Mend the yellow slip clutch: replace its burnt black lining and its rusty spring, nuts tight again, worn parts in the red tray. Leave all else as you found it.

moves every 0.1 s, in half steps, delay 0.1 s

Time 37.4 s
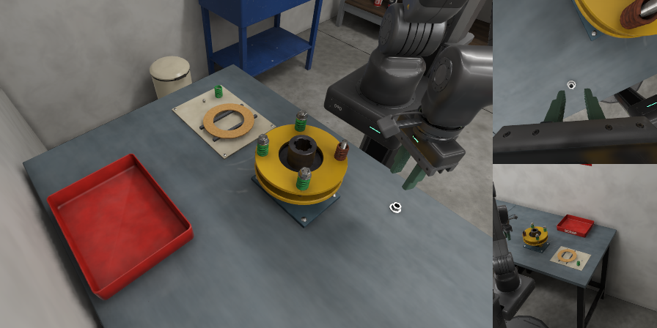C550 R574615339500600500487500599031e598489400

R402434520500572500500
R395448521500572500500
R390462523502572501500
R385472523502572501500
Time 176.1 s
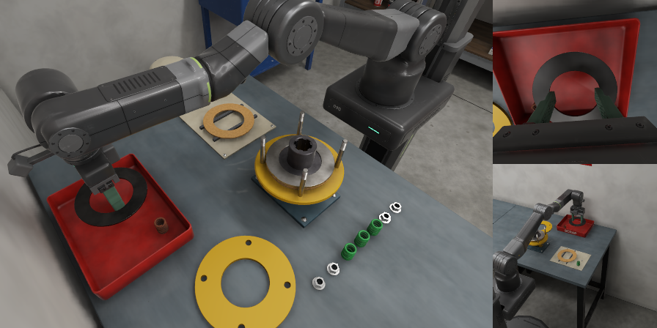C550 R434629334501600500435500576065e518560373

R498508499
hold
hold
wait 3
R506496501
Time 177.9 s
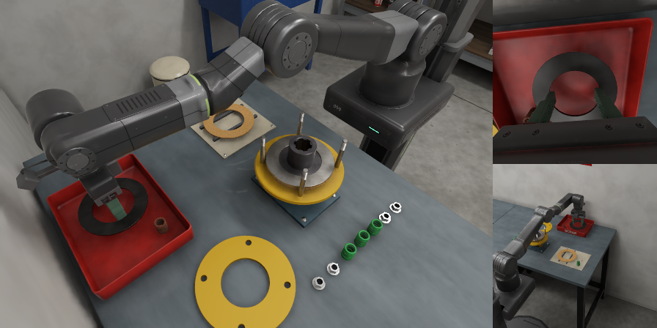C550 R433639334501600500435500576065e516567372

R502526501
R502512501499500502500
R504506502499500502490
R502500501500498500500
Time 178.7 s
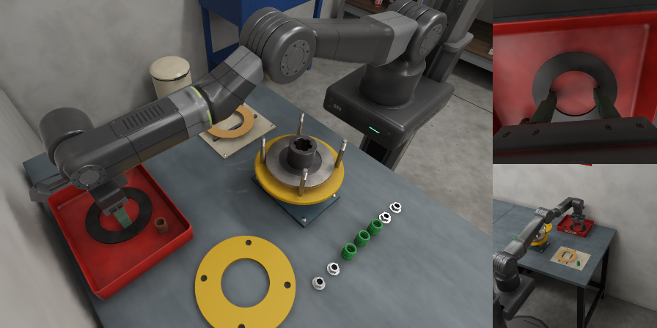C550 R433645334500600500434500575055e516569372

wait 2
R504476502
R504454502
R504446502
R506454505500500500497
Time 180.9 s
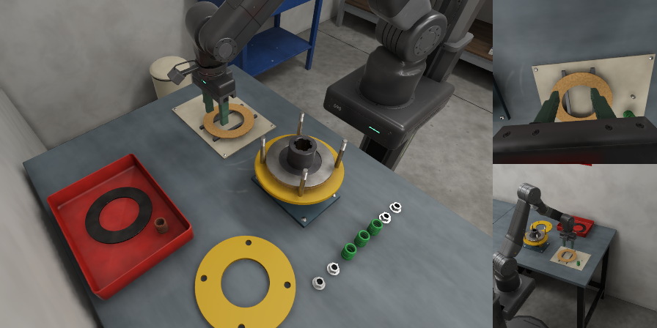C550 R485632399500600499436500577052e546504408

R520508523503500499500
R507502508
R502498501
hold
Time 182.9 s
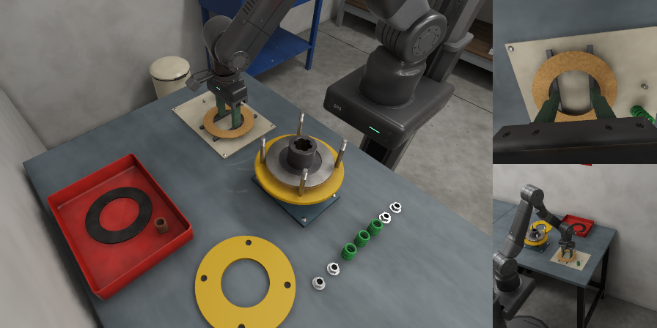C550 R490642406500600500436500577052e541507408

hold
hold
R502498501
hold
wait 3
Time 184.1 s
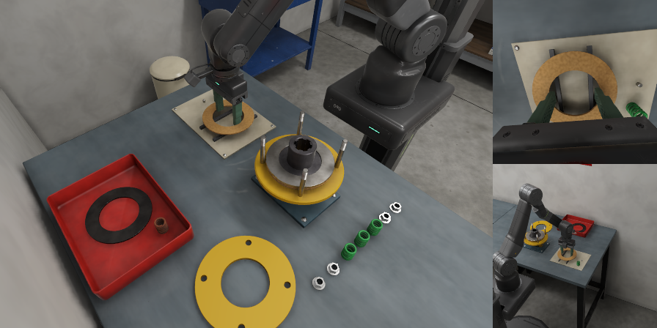C550 R490637406500600500435500576065e545504410

R535394454
R547404438
R557420425
R563432417
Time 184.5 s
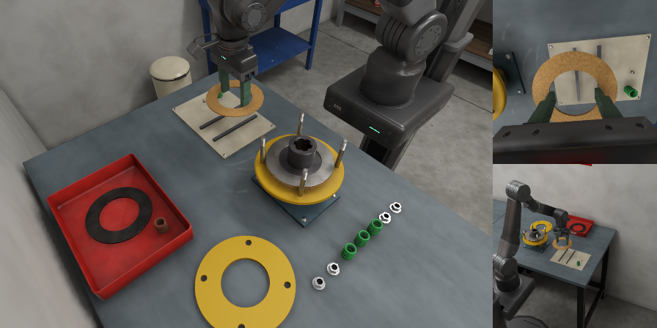C550 R496615397500600500435500576065e563494412

R567444410
R570454407
R572464403
R573472402
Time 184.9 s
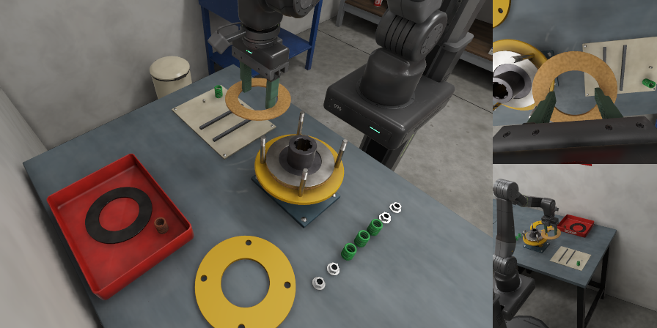C550 R510603378500600501435499576065e577490411

R573486402
R569500409
R552516432
R531526457
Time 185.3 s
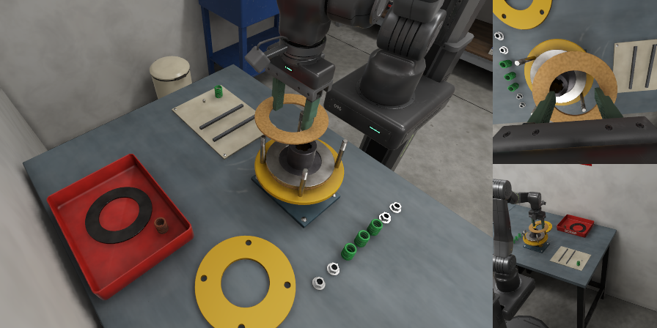C550 R525599357500600501435499576065e584489407

R514520480
hold
R502500501
hold
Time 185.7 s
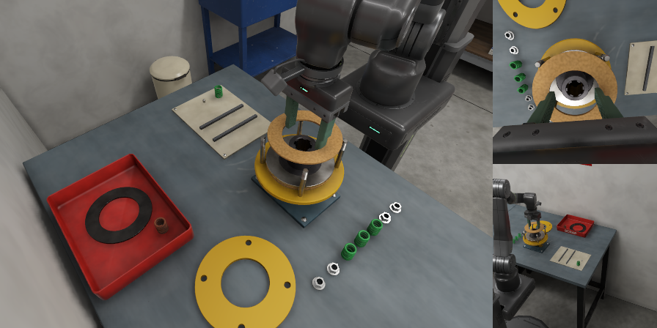C550 R530603351500600501435500576065e583490403

hold
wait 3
R501508503
R501518503
R499530502
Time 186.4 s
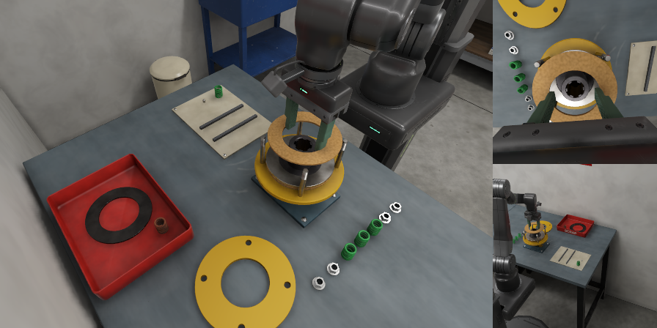C550 R530604351500600500435500576065e583490403

R501538503
R501548503
R502552501
R502544501
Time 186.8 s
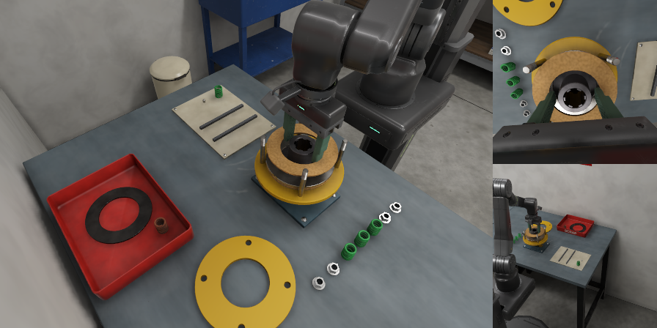C550 R529613351500600500435500576065e580492398

R501528503
R501514503
R501506503499500502492
R502502501499498502500
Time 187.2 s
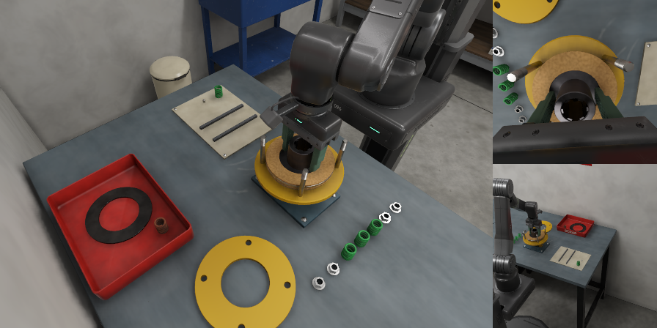C550 R529619351500600500435500576065e578494394

R502500501500496500500
R501500503500496500500
R499500502
hold
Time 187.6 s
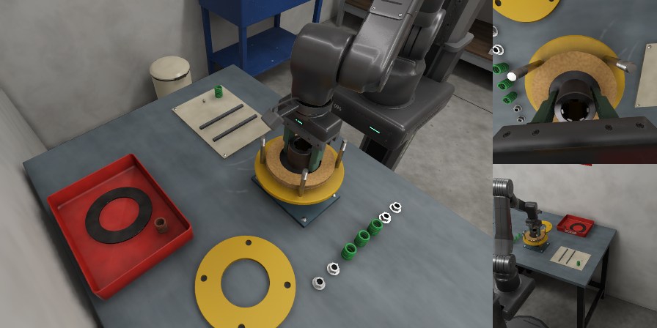C550 R529620351500600500434500575057e577494394

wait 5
R501498503
hold
hold
hold
R501478503
R501454503
R501430503
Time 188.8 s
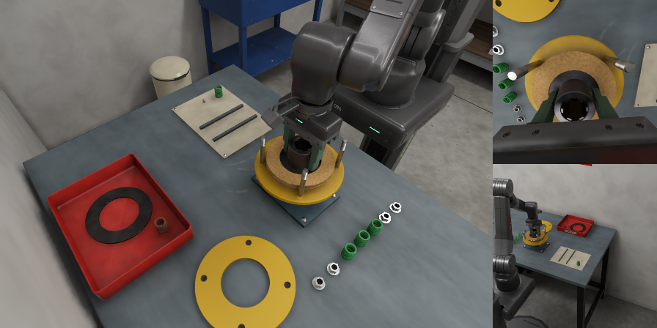C550 R529618351500600500434500575057e578494395

R498422495
R485434471
R471456444
R457484418
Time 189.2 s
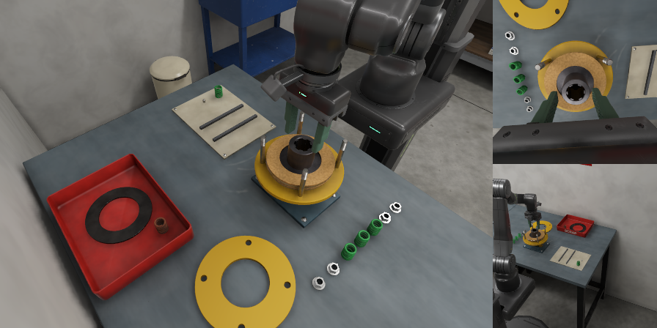C550 R527602347500600500434500575057e581492399

R449506401500502500500
R447524397
R449534401
R452544404
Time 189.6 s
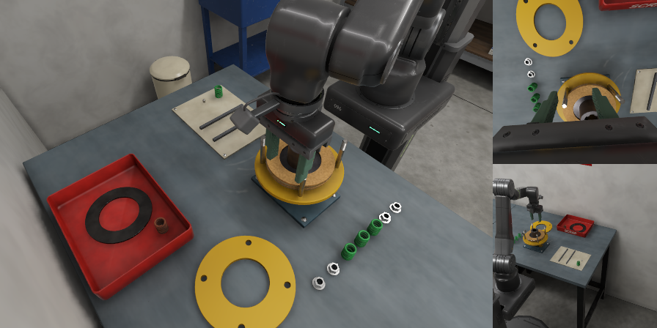C550 R517603329500600501434499575057e574499386

R453554407
R456566415
R461578424497502501500
R467588438
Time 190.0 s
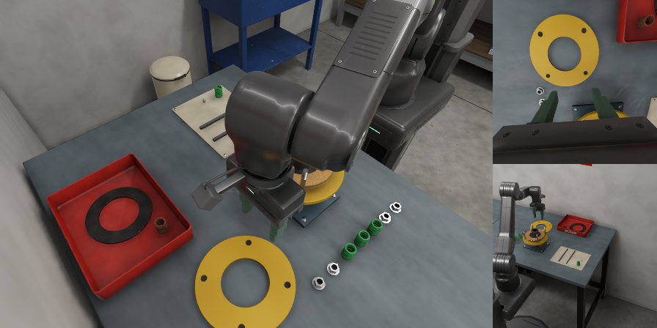C550 R506617306500600501434499576057e561519365

R476590453
R488574474
R495552491
R500526500
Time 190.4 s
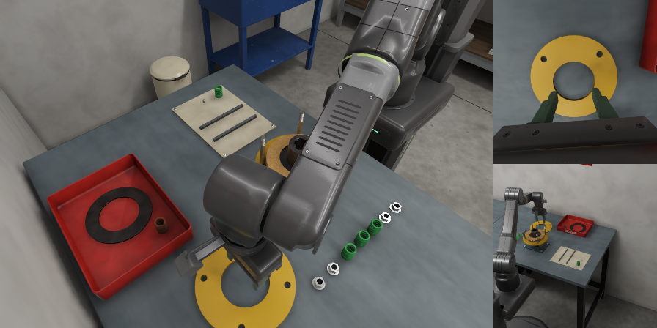C550 R501633298500600500435500576057e557529357

R501508503500500500500
hold
hold
R499518502
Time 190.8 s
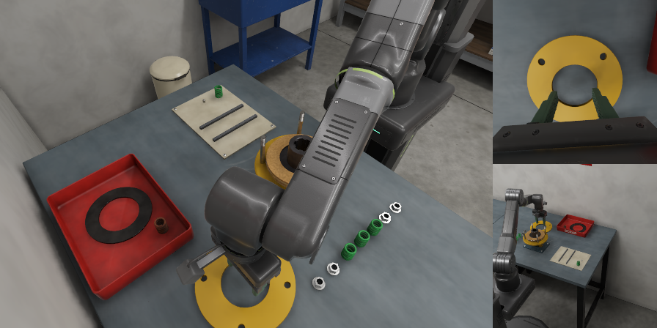C550 R501637297500600500435500576057e556531356

R499536502
R499540502
R501528503
R501516503
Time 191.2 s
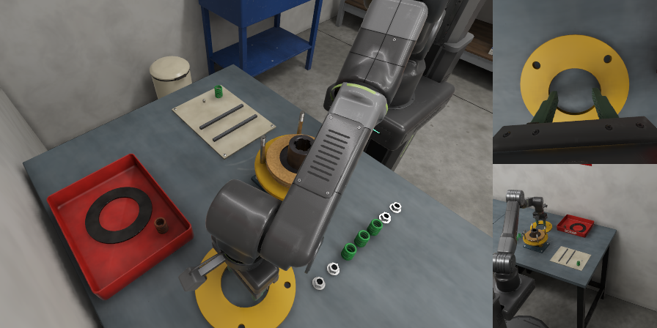C550 R501644297500600500435500576057e555535354

R501506503500500500528
hold
hold
R501496503
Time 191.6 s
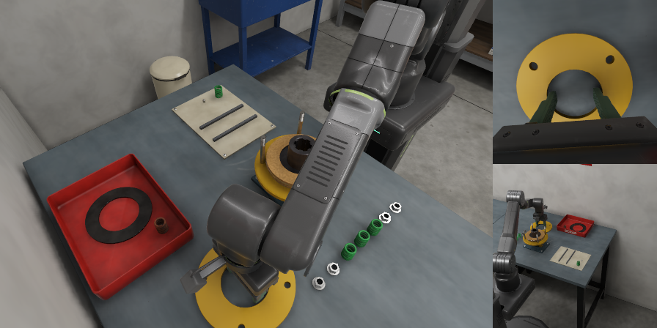C550 R501646297500600500435500576069e555536354

hold
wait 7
R501484503
R501468503
R499440502
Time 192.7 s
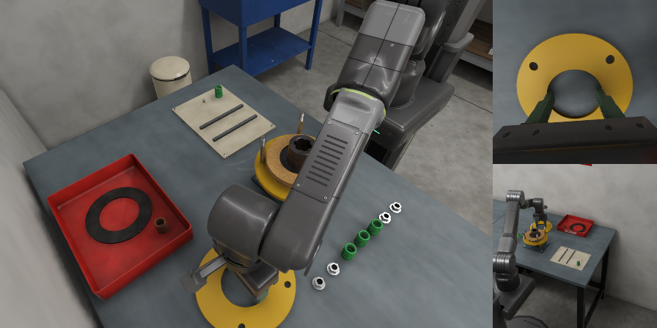C550 R501645298500600501435500576069e555536354

R501418503
R503400508
R507390514
R510388525
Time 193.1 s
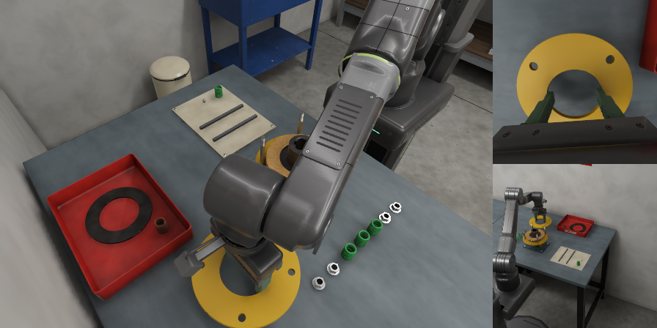C550 R502629298500600501435500576069e557528358

R517392535
R523400549
R529408560
R537424573
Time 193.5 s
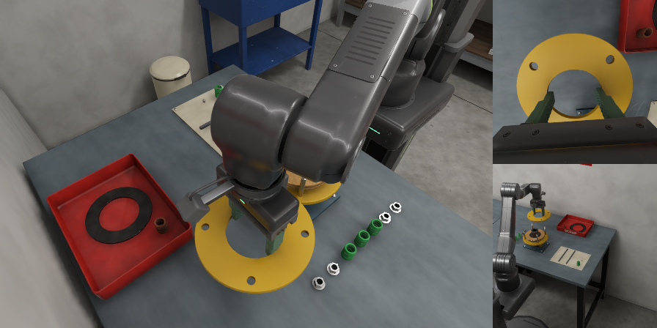C550 R506608306500600501435500576069e563515368

R541438581
R546456590
R546468595
R547484597
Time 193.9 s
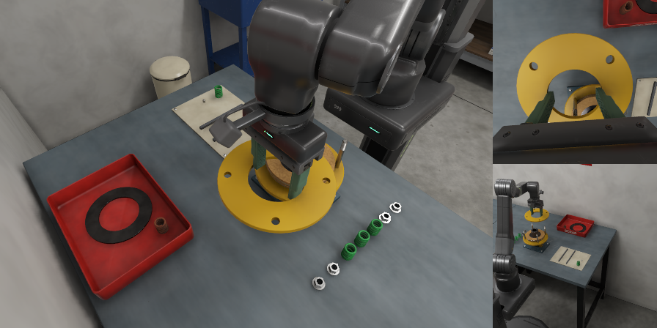C550 R515598324500600500435500576069e572501383

R548494596
R548506591
R542512584
R532514564
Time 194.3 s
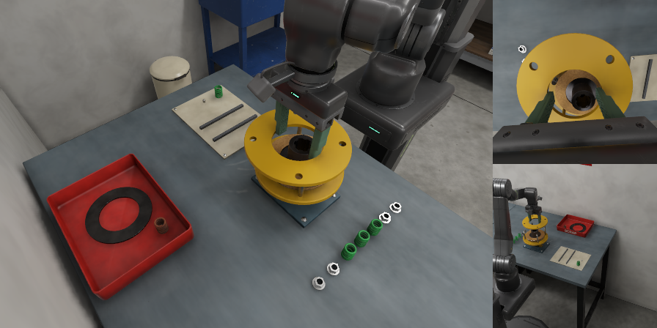C550 R525599344500600500435500576069e581492398

R521512541
R511506519
hold
hold
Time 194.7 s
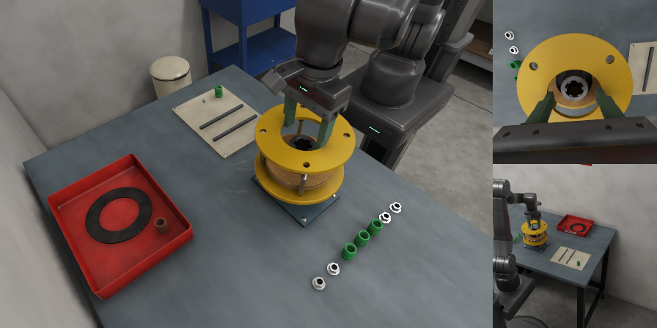C550 R529603351500600500435500576069e583490403

R501490503
R501490503
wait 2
R502502501
R502510501500502500500
R501506503
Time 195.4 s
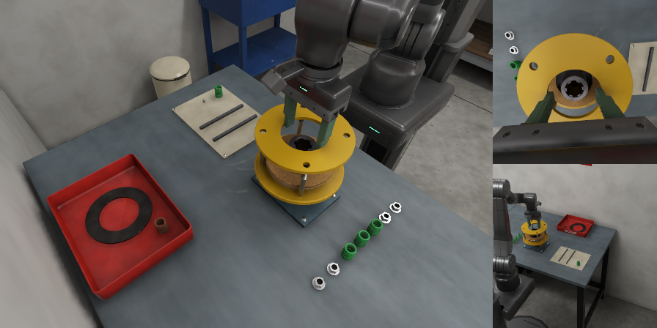C550 R529604351500600500435500576069e583490402

hold
R501494503
hold
hold
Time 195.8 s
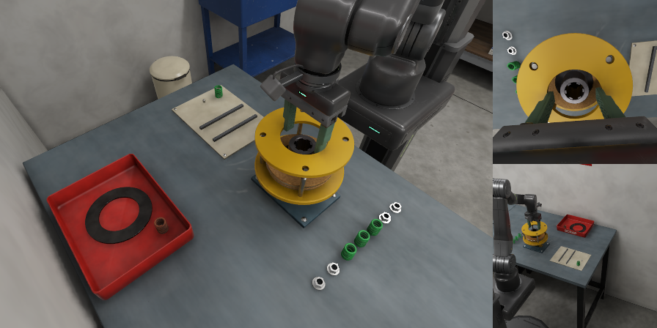C550 R529605351500600500436500577069e583491402

R501508503
R501526503
R501538503
R502536501
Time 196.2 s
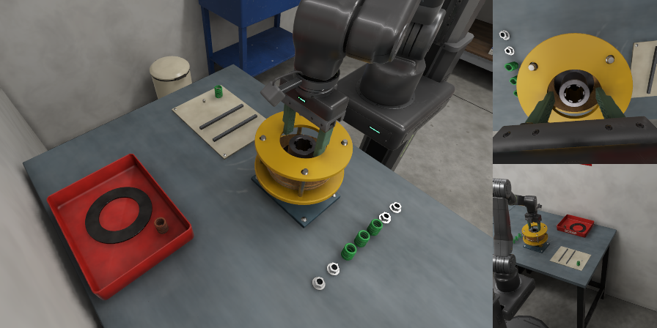C550 R529609351500600501436500577069e581492400

R501528503
R501518503
R501506503
R501500503
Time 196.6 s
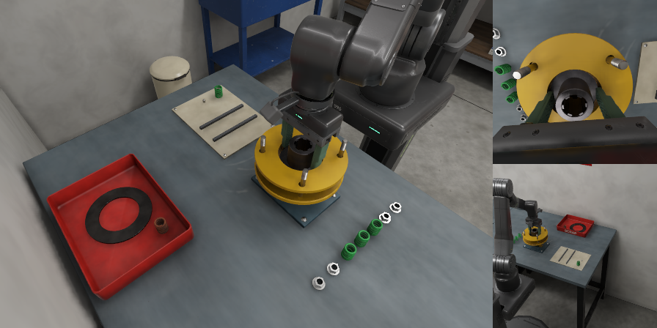C550 R529617351500600501436500577069e578494396

R501498503
R501498503500500500490
hold
hold
hold
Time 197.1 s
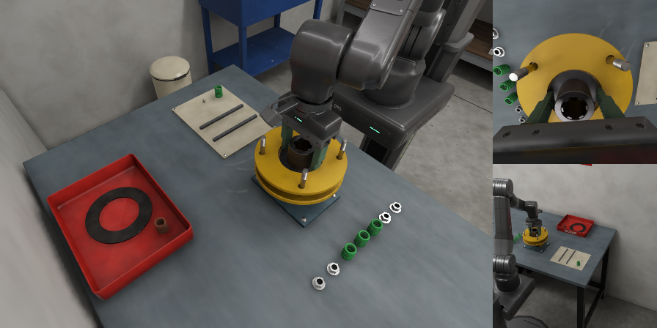C550 R529618351500600500436500577069e578494395

hold
hold
R502498501
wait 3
R501474503
R501448503
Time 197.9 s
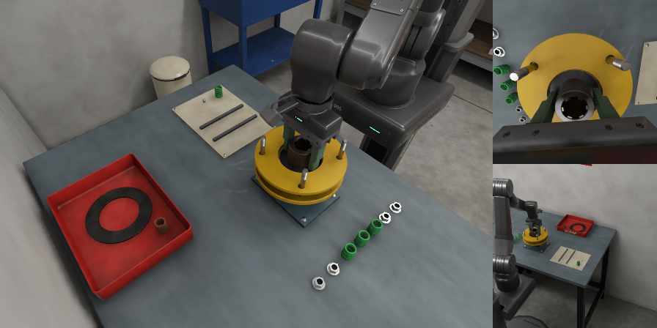C550 R529618351500600501436500577059e578494395

R500436504
R496442514500500500479
R479464539
R460488570
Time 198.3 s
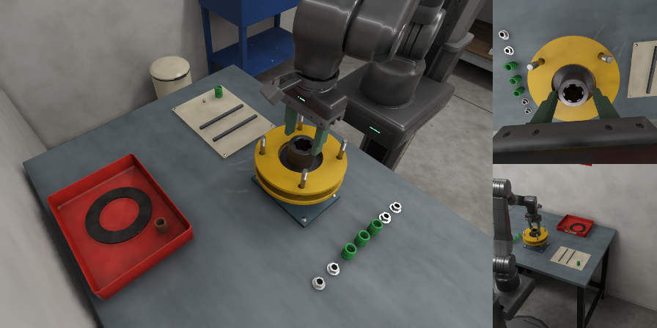C550 R529606352500600500436500577059e582491402

R445510593
R439522606
R439530611
R437534610
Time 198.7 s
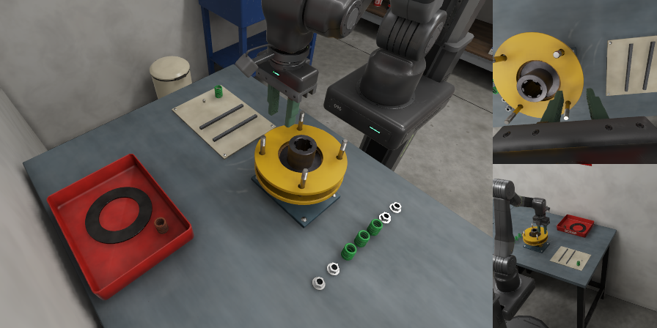C550 R518607370500600500436500577038e579490408

R437538610
R437540610
R437542610
R437542610
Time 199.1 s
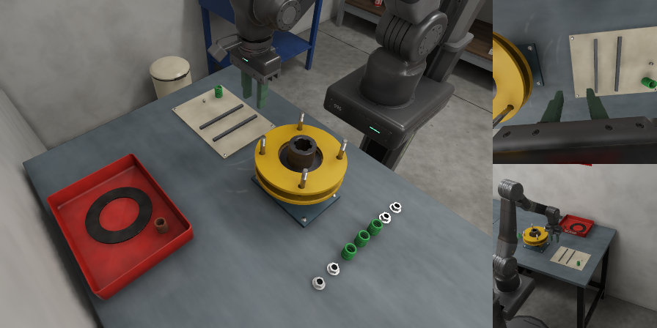C550 R505615394500600500436500577038e568492412

R438542608
R438542608
R441544607
R442542599
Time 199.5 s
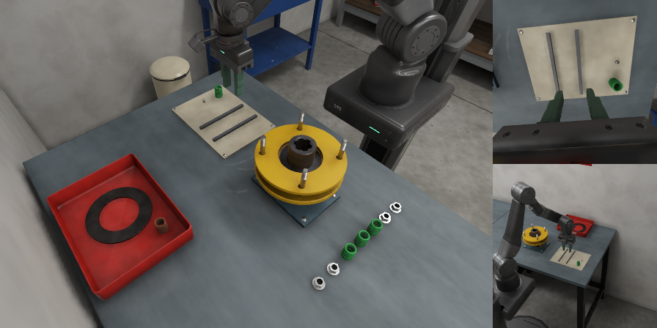C550 R491624417501600500436500577038e554497418

R455532576
R471522553
R487510527
hold
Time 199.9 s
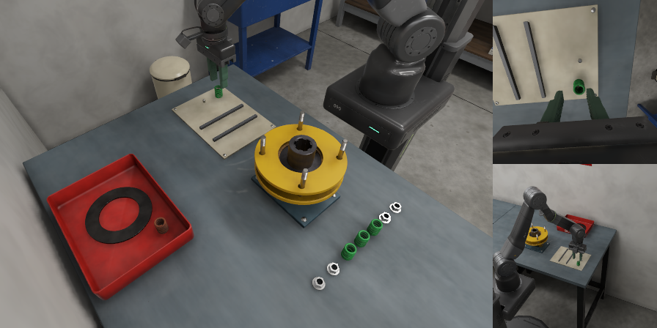C550 R482632434500600500436500576038e542503425

hold
hold
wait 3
R504498497
hold
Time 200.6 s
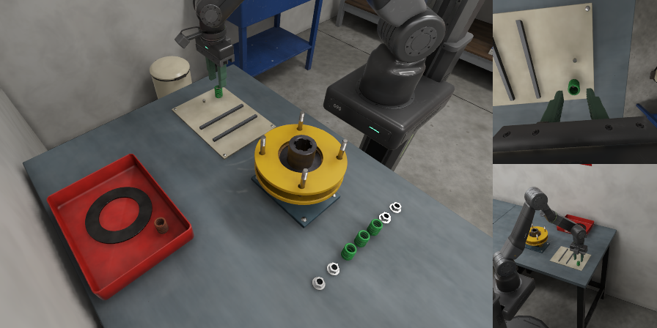C550 R481632436500600500436500577038e541504425

hold
hold
R503524499
R503546499
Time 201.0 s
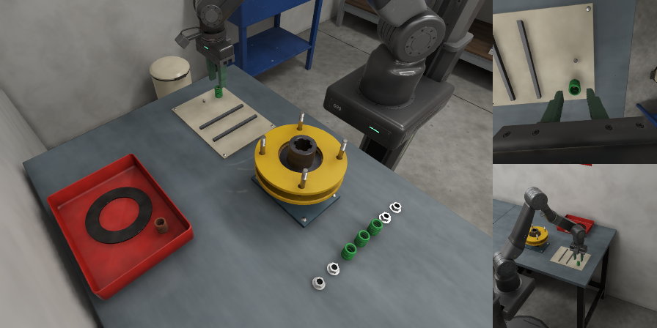C550 R481632435500600500436500577038e541504425

R501548498
R501534498
R504520500
hold
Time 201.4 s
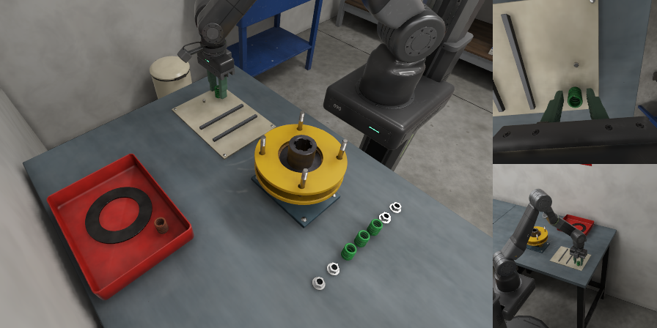C550 R481642435500600500436500577038e535508425

hold
R502498501500500500479
hold
R503498499
